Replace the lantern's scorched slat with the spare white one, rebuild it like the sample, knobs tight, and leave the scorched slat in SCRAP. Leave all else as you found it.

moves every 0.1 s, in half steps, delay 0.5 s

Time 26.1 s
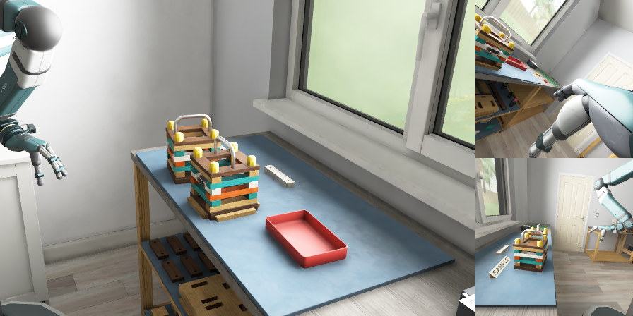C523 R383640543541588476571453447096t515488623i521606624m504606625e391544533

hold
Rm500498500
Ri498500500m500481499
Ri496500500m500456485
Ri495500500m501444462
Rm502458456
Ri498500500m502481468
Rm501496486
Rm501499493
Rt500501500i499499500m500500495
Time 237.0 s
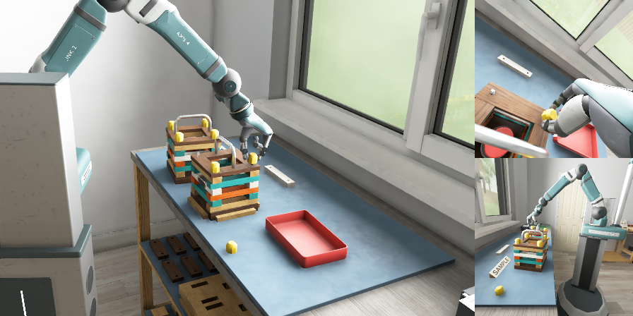C523 R515632575487599501596512524012t515527624i516564625m506544563e430522542

R523548410500518500500
R520546407500518500500
R517546406500518500500
R513546406500518500500
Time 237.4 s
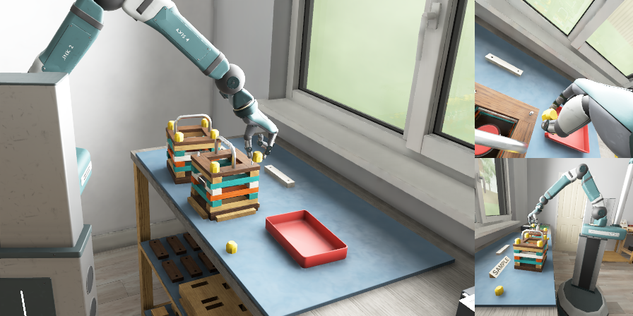C523 R519630566487599502598512517012t515527624i516564625m506544563e430522539

R508546407499518498500
R506546408499518498500
R504546407500518500500
R500546404500518500500
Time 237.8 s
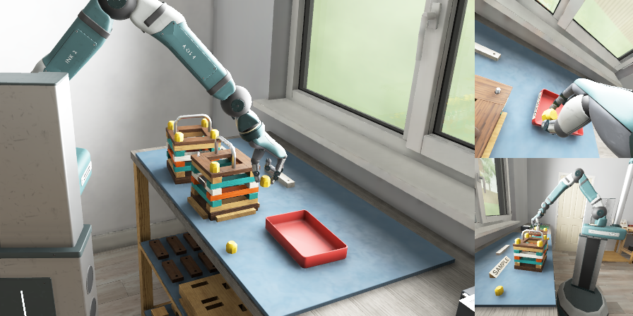C523 R524641547487599504599513504012t515527624i516564625m506544563e437526533

R498546405499518498500
R494546410499518498500
R492546420500516500500
R493548447
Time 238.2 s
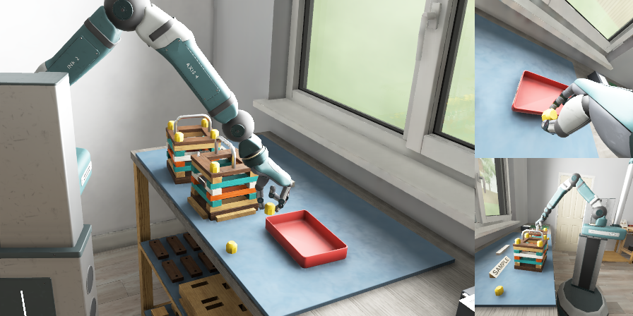C523 R526651528488599506599512490012t515527624i516564625m506544563e443531526

R496546477
R499536494499500498500t502510498m500501500
R498524496t502507498i501493498
R499512498t500502500i500498500m500500499
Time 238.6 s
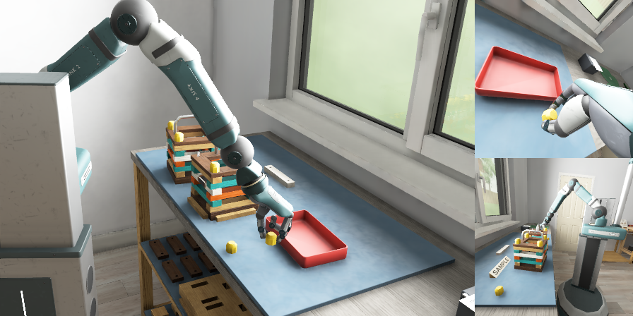C523 R526661509489599508596512477012t515527624i516564625m506544563e448537517

Rt499499500i500501500m500499500
Rt499497500i500503500
Rt500495500i500505500
Rt500494500i500507500m500499505
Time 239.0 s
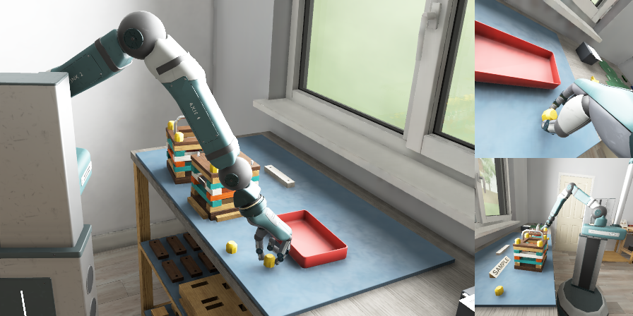C523 R525670502490599508595512473012t515527624i516564625m506545563e452543513

Rt500496500m500498507
Ri499504500m500499507
Ri499503500m500500506
Rm500501505
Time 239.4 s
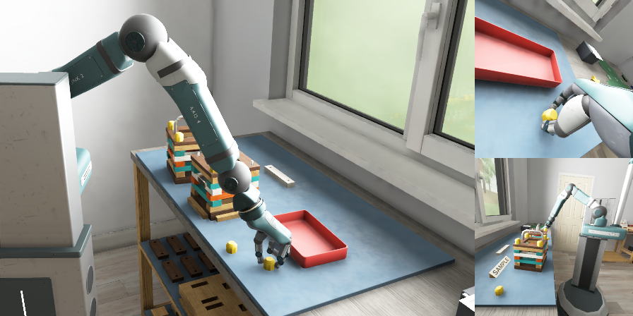C523 R525672502490599507595512473015t515525625i516566625m506544563e453544513

Rt501500500
Ri500501501
hold
hold
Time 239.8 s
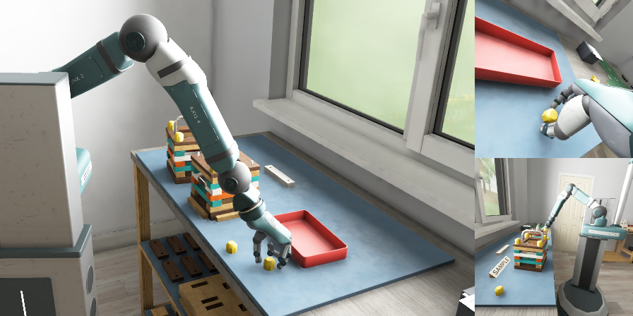C523 R525672502490599507595512473022t515520624i516572625m506542569e453544513

hold
R500480500i500501500
R499456503t500501500i500498500
R495436516498494501500t500505499i501493499m500500499
R490428535495486498500t500509499i501489498m500500497
R483436557492476498500t500501500i500499500m500500501
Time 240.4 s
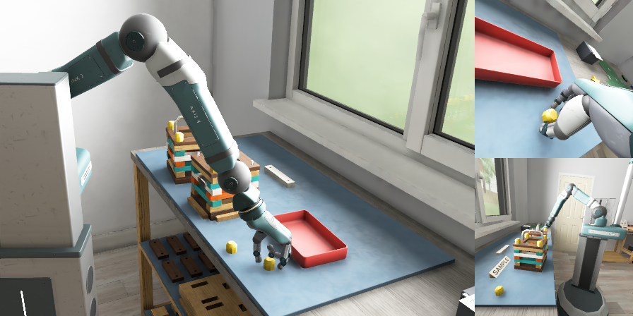C523 R525672502490599507595512473023t515520624i515573626m506543574e453544513

R476452573489468497500
R473460579488466495500m500500502
R471460580488466495500
R467460577488466495500
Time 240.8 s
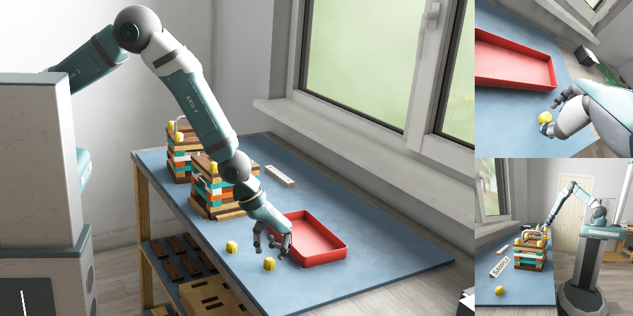C523 R525663503490599507596512474021t515521624i515572626m506543574e449538514

R466460576488466495500
R463460575488466495500
R462460573490466494500
R459460570489468492500
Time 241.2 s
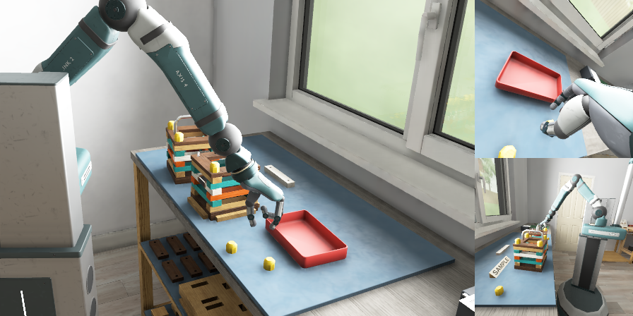C523 R520652517493600497600507494019t515523624i515570626m506543574e440528522

R457460567489466492500
R454460566487466493500
R453460564489466492500
R451462561489468492500
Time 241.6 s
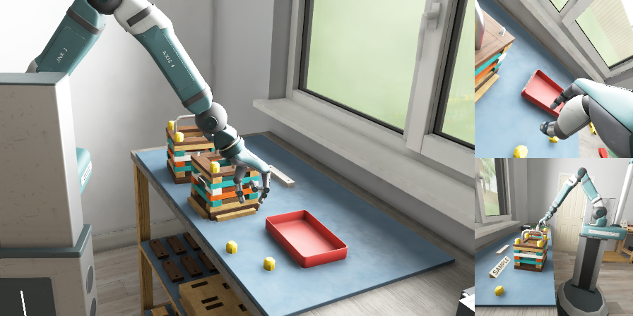C523 R513643532499599487598504520019t515523624i515570626m506543574e430521528

R449462557489468492500
R448462556489468492500
R450466550491468491500
R465492535493478492500
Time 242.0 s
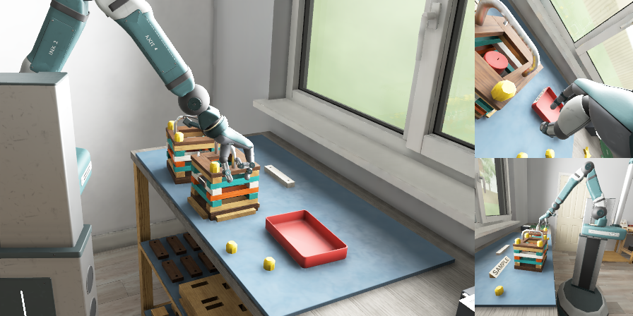C523 R504634546510597479590501544019t515523624i515570626m506543574e418515532

R482520521496488497500
R494522510
hold
hold
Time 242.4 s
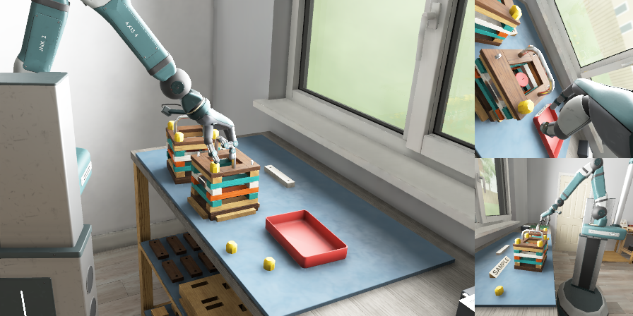C523 R494626557522594474577500564019t515523624i515570626m506543574e405510533

hold
hold
hold
R502502499516522509500
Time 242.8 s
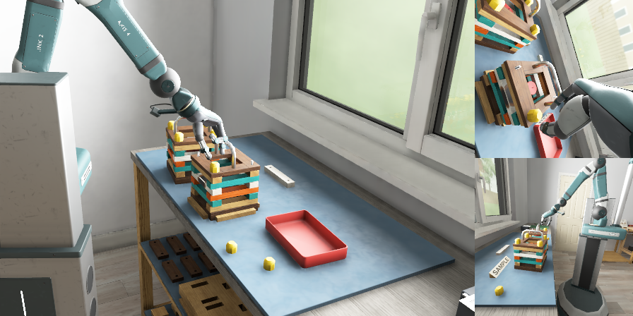C523 R489627562528592473569500573019t515522624i515570626m506543574e403510534

R505506497531546519500
R508508493537554521500
R505510493536556519500t500501500i500499500
R503512494536556517500
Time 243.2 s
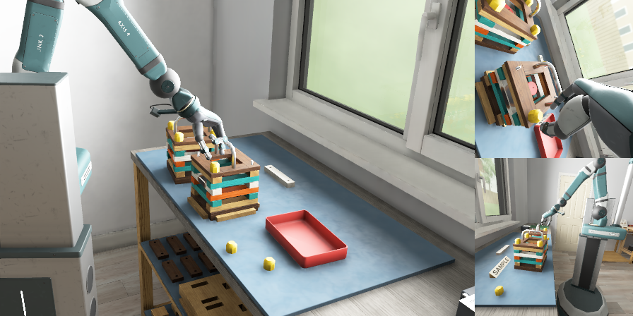C523 R489627562528592473569500572019t515522624i515570626m506543574e403510534

R503514494539556513500
R502518492541556507500
R499524489542556502500
R497526490544554501500
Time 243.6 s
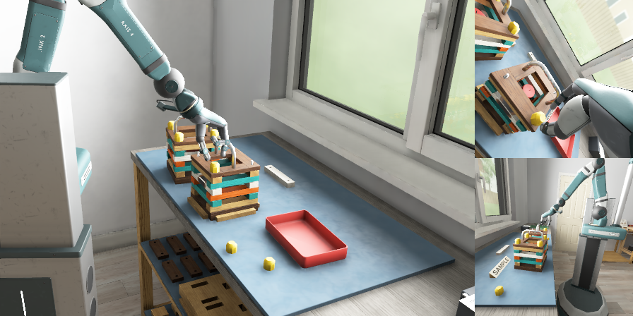C523 R489628562512598486586497551019t515522624i515570626m506543574e405510534

R497524490541550500500t500506500i500494500
R499516494525530500500t500511500
R501506497509510500500i500494500
Rt500501499i500498499
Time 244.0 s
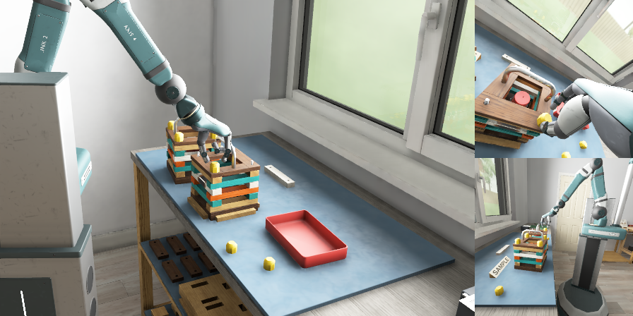C523 R489631562501599513599498511018t515523624i515570626m506543574e408511534

R502500499t501512496i502486496m500500498
Rt502524491i504474490m500500497
Rt504534486i506468485m500500497
Rm500500497
